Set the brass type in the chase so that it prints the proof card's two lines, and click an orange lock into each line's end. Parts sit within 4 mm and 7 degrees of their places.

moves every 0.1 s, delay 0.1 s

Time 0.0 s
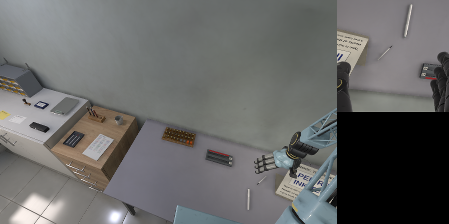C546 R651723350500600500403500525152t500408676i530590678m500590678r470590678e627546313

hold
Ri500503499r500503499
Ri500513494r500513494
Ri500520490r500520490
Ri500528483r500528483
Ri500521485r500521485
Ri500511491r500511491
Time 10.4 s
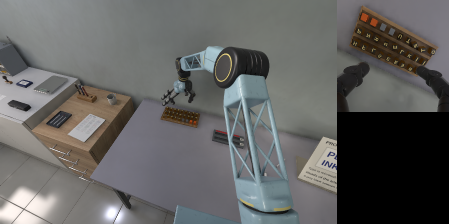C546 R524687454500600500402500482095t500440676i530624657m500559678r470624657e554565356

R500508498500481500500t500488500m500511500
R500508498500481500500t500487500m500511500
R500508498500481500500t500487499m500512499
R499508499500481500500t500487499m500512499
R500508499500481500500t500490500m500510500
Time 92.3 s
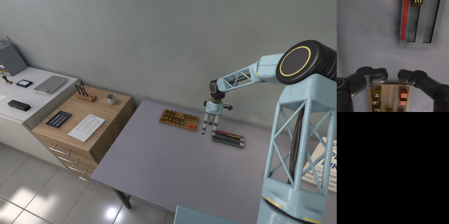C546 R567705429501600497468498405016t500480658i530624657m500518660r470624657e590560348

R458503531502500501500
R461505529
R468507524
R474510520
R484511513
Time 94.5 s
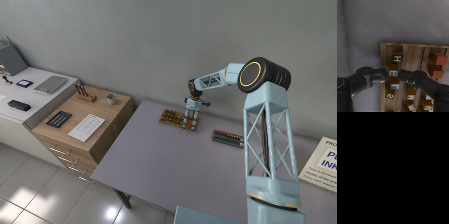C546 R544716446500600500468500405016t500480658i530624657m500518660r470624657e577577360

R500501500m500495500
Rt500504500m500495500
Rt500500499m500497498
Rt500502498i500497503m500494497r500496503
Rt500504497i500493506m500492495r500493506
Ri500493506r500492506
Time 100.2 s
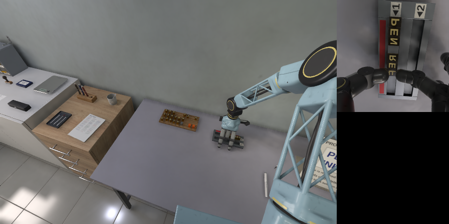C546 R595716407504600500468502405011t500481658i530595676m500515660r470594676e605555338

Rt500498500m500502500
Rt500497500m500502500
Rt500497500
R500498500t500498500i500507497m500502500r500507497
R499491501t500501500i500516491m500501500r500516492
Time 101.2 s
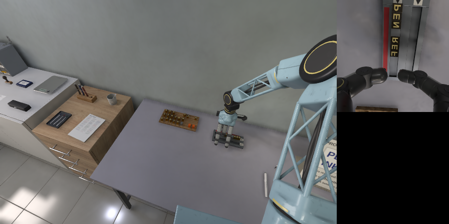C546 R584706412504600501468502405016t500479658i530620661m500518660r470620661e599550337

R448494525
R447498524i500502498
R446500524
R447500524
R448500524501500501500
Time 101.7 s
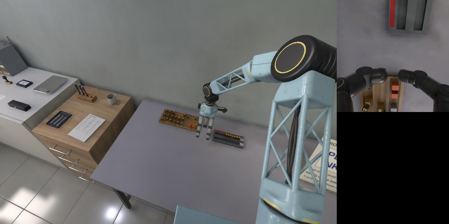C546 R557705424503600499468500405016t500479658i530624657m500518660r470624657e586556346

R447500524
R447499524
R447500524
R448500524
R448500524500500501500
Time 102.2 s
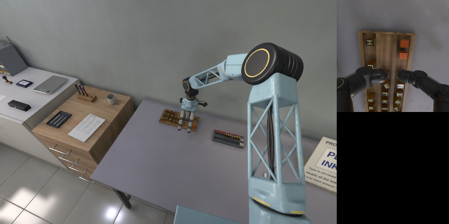C546 R531705436502600500468500405016t500479658i530624657m500518660r470624657e571564355

R447500524
R448501524501500501500
R448503523
R451505522
R458508519
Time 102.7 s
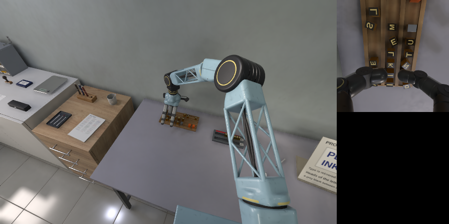C546 R504706448501600499468500405016t500479658i530624657m500518660r470624657e554578362

R468510515501500501500
R481511509
R491510505
R497506502
R499502500
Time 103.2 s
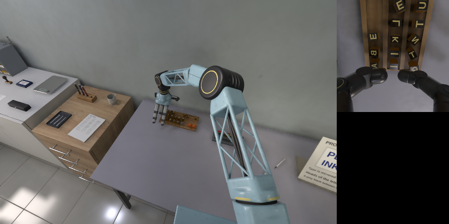C546 R495711453500600500468500405016t500479658i530624657m500518660r470624657e547587365

hold
hold
R501506499
R501512499
R500514499
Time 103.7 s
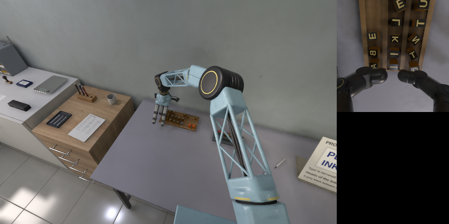C546 R495713452500600500468500405016t500479658i530624657m500518660r470624657e547587365

R500510500
R500506499
hold
R500502500
hold
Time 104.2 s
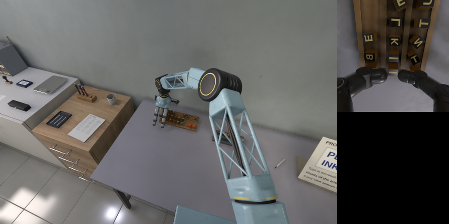C546 R495716452500600500468500405016t500479658i530624657m500518660r470624657e547589366

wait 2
Rt500502500m500498500
Rt500505500m500495500
Rm500495500
Rt500504500m500495500
Rt500500499m500498498
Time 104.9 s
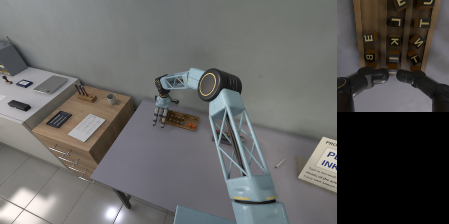C546 R495716452500600500468500405011t500482658i530624657m500516661r470624657e547589366

Rt500502498i500497503m500495497r500497503
Rt500503497i500493506m500492495r500493506
Rt500504497i500493506r500493506
Rt500505497i500492506m500492496r500492506
Ri500492506r500492506
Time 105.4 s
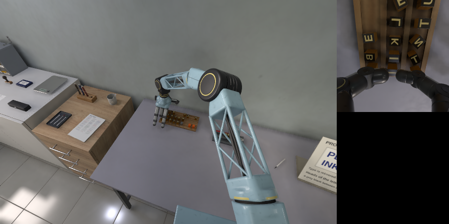C546 R495716452500600500468500405011t500481658i530617663m500515660r470617664e547589366

R500499500i500492506r500492506
R500493500i500492505r500492505
R501485499i500492505r500493505
R508474496i500492505r500495503
R517469492501500500500i500492505r500496502
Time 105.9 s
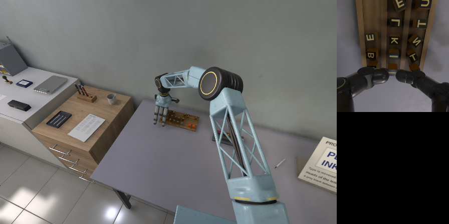C546 R496711451500600500468500405011t500481658i530605671m500515660r470606671e548585365

R532471486502500499500i500492504r500499500
R544479479i500495502r500498501
R550488476501500499500i500497501r500496502
R553493476501500498500i500497501e527467482
R553497476501500498500e525470482
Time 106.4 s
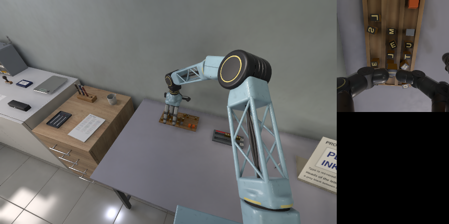C546 R517702442502600504468504405011t500481658i530597675m500515660r470601674e561566356

R552499476501500498500r500497501
R553500475501500499500
R553500475502500499500r500497501
R553499475502500499500r500497501
R552499475501500498500
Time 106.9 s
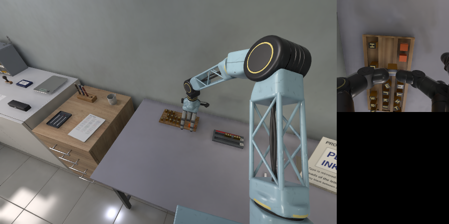C546 R543702430504600508468509406011t500481658i530595676m500515660r470596675e575553347

R552500476501500498500
R552500476501501498500
R553500475501501498500
R553501475501500498500
R552504476502500499500
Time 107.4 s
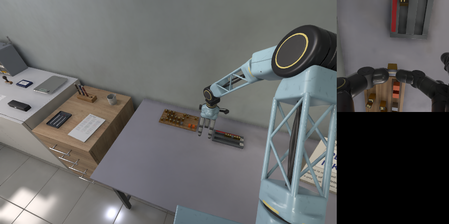C546 R570702417508599510468512406010t500481658i530595676m500515660r470595676e586545337

R549507477502500499500
R540512481501500498500
R531515485501500498500
R518516491502500498500
R510514495
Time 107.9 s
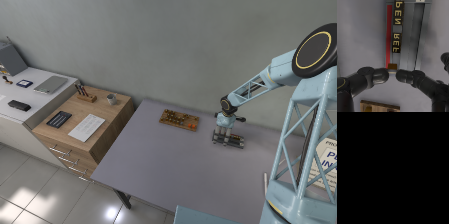C546 R589708408510599514468516407010t500481658i530595676m500515660r470595676e592544334

R502508499501500499500
hold
hold
hold
hold
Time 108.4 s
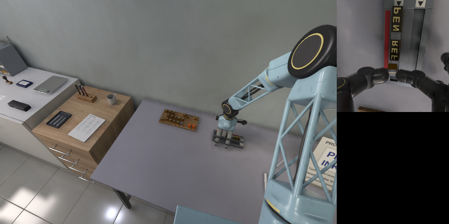C546 R590710408511598514469517407011t500481658i530595676m500515660r470595676e591545335

R500501500
R500503500
R500505500
R501506499501500499500
R501506499
R501506499500500499500
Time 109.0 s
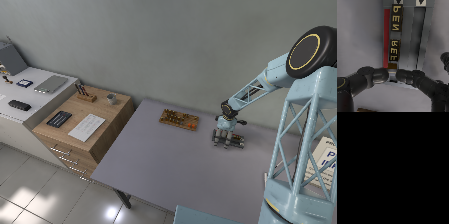C546 R590712408511598515469518407011t500481658i530595676m500515660r470595676e589546337

R501505499499500500500
R501504498498500500500
R500502498498500501500
R500502499498500501500
R501503500497500501500
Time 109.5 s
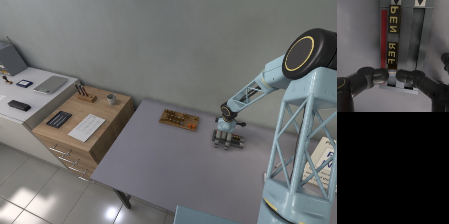C546 R590715407511599513469516406011t500481658i530595676m500515660r470595676e592548338

R502503501496500501500m500493497
R503504501494500502500
R503503501494500503500
R503503501494500504500
R502502501495500504500
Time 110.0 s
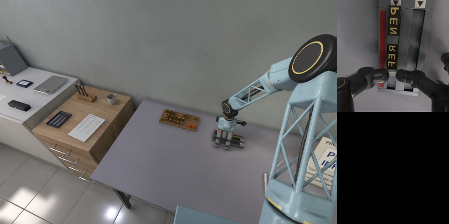C546 R591716408508600504468507405010t500481658i530595676m500515660r470595676e600553339

R501501501497500503500
hold
R500501500
hold
hold
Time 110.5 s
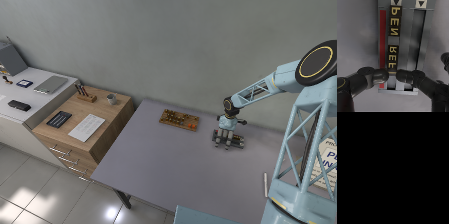C546 R591716408504600501468502405010t500481658i530595676m500515660r470595676e604555339

Rt500503498m500496498
Rt500501500m500499500
Rt500499500m500501500
hold
Rt500498500m500502500
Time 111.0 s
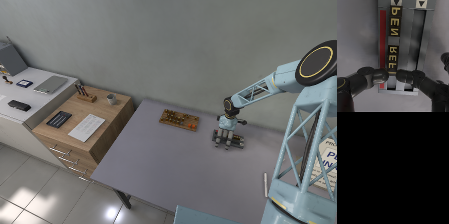C546 R591717408504600501468502405011t500481658i530595676m500515660r470595676e604555339

Rt500498500m500502500
Rt500498500i500502499m500502500r500502499
Rt500499500i500515492m500502500r500515492
R500497500i500517491r500517491
R499490500i500516490r500516490
R496483503i500515489r500515489
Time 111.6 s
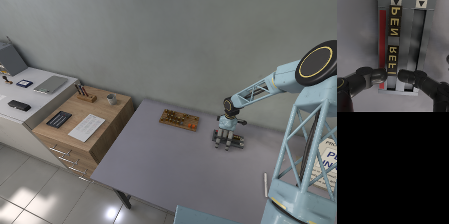C546 R591716408504600501468502405016t500479658i530609669m500518660r470609669e604554338

R487477509500499501500i500513490r500513490
R477477517t500501500
R467481524
R460488529i500502498
R457494531500499501500r500501499
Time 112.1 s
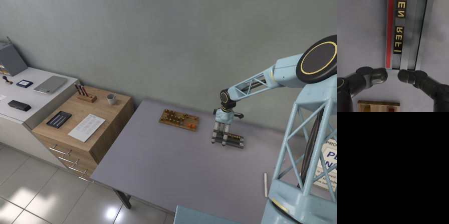C546 R581706416503600501469502405016t500479658i530624658m500518660r470624658e598553339

R456497532500499501500e475514520
R456499532
R455500532500499501500
R456501531
R458502530
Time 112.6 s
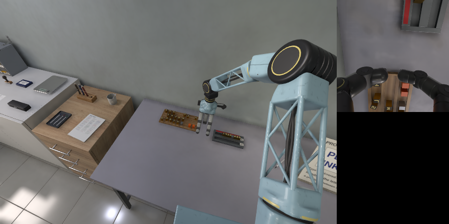C546 R558705432502600500470501405016t500480658i530625657m500518660r470624657e586561350

R458504530
R461506528501499501500
R468509523
R477511517500499501500
R486511510
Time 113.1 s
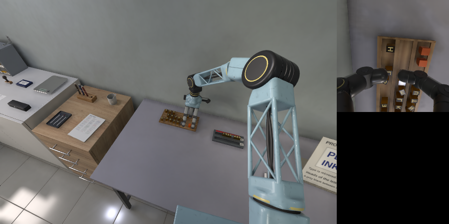C546 R539708445501600500471500404016t500480658i530625657m500518660r470624657e575573359

R494509505
R498505501
hold
hold
hold
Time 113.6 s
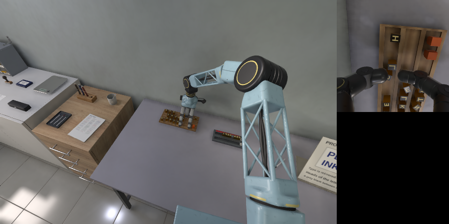C546 R537711447500600500472500404016t500480658i530625657m500518660r470624657e574575360

hold
R500505501500499500500
R500511501
R500513501
R501509501
R501505500
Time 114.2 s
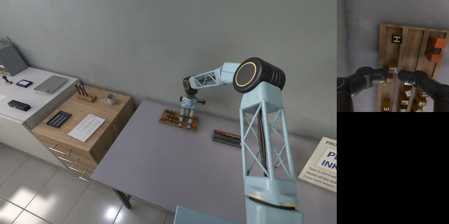C546 R537715448500600500472500404016t500480658i530625657m500518660r470624657e574578361

R500504499
hold
hold
hold
Rt500501500m500498500
R500500500t500505500m500495500
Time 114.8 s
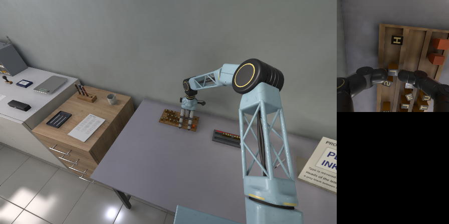C546 R537716447500600500472500404016t500480658i530625657m500518660r470624657e574579362

hold
Rt500504500m500495500
Rt500500499m500498499
Rt500501498i500497503m500495497r500497503
Rt500503497i500494505m500492495r500493506
Rt500504497i500493506r500493506
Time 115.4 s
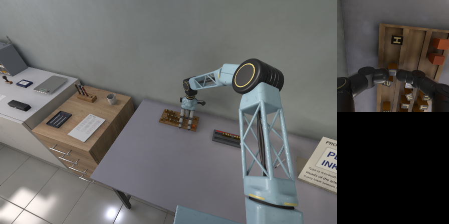C546 R537716447500600500472500404010t500481658i530623658m500515660r470623658e574579362

Rt500505498i500492506m500492496r500492506
Ri500492506r500492506
R500499500i500492506r500492506
R500494500t500505497i500492505r500492505
R501487499i500492505r500492505
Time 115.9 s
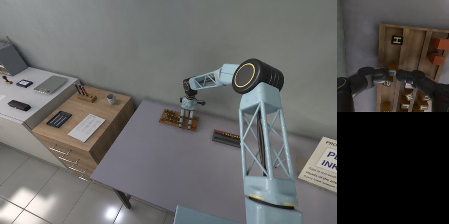C546 R537716447500600500472500404010t500481658i530611667m500515660r470611668e574578361

R505477496501500500500i500492505r500492505
R512471491502500500500i500492505r500492505
R524471482502500499500i500492504
R533478474502501498500
R540487469502501498500i500495502r500499500
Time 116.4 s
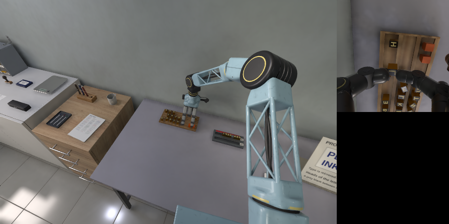C546 R543704442502600503472503404010t500481658i530599674m500515660r470600675e579564353

R542492467502501498500
R544496466502501498500
R543498467502501498500i500498501r500497501
R542500467502501498500
R542502467502501498500
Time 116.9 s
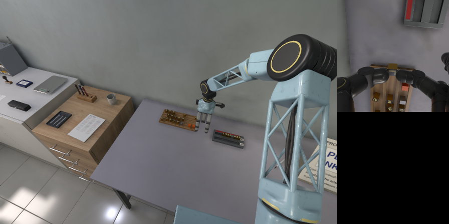C546 R565701426505600507471509405010t500481658i530595676m500515660r470597675e588550341

R541505467502502498500r500498501
R539508470502502498500
R532513475502501498500
R524515481502501498500
R513516489502501498500
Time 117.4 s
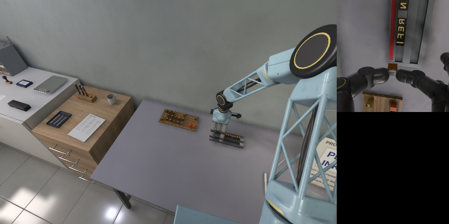C546 R583706412508599512469514406010t500481658i530595676m500515660r470595676e593545335

R506513495502501498500
hold
R500502499501500499500
hold
hold
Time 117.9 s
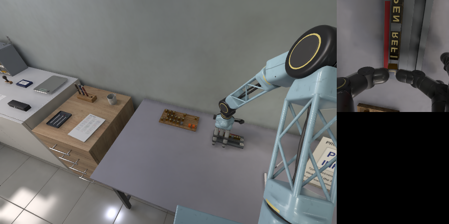C546 R586710409511598514469517407010t500481658i530595676m500515660r470595676e589545336

hold
R500501500
R500503500501500499500
R501505500
R501505500
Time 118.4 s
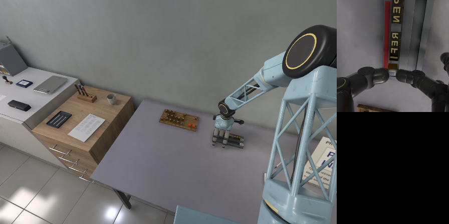C546 R586711409512598515469518407010t500481658i530595676m500515660r470595676e588545337

R502506500501500500500
R501506500501500499500
R500505499500500500500
R501504499498500501500
R502503499497500501500
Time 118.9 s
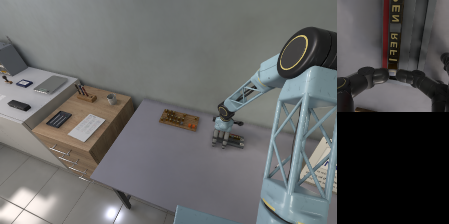C546 R587714409511598515469518407010t500481658i530595676m500515660r470595676e588547339

R501502499497500501500
R499502500496499501500
R501503500495500501500
R502504501496500501500
R502503501497500502500
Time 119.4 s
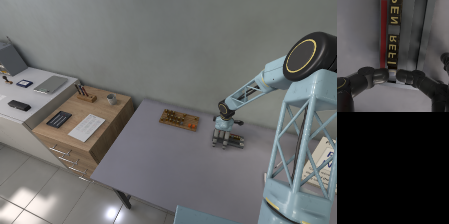C546 R587716409510599508469511406010t500481658i530595676m500515660r470595676e594551340

R503502500497500503500
R503502501497500504500
hold
R500501500
hold
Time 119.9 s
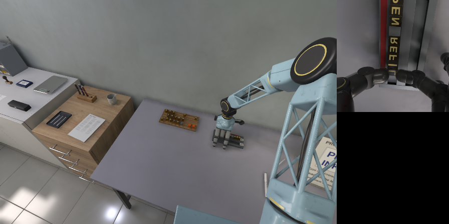C546 R588716409506600504469506405010t500481658i530595676m500515660r470595676e600554339

hold
Rt500504498m500496498
R500501500t500501500m500499500
Rt500499500m500501500
hold
Rt500498500m500502500
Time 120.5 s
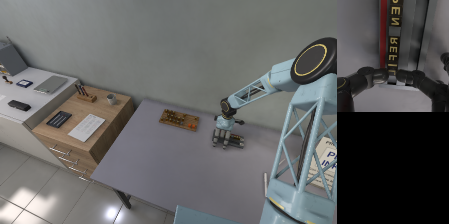C546 R588716409506600505469506405011t500481658i530595676m500515660r470595676e600554339

Rt500498500m500502500
Ri500504498m500503500r500504498
Ri500516492m500502500r500516491
R500497500i500520489r500517491
R499490500i500519488r500516490
R495482502i500513490r500515489
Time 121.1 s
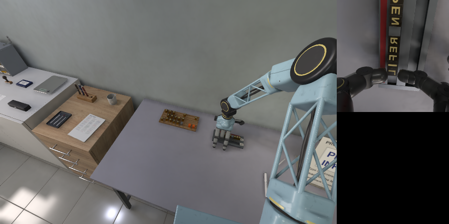C546 R588716409506600505469506405016t500479658i530611668m500518660r470610668e600553339

R485476508499500501500i500510492r500512491
R472476514i500507494r500508493
R461482520499500501500r500503497
R453489523r500503497
R450494525499500501500r500503497
